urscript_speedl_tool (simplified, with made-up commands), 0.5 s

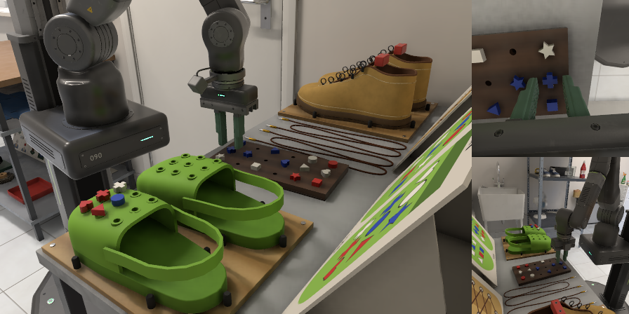R -23 334 743, 0 100 0, -84 0 54, 29. Camera 365, -2 45 89, 100 4 0

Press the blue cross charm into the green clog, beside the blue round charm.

speedl(in_tool([0.000, -0.001, 0.016, 0.00, 0.00, 0.00]), a=5)
rq_move(254)
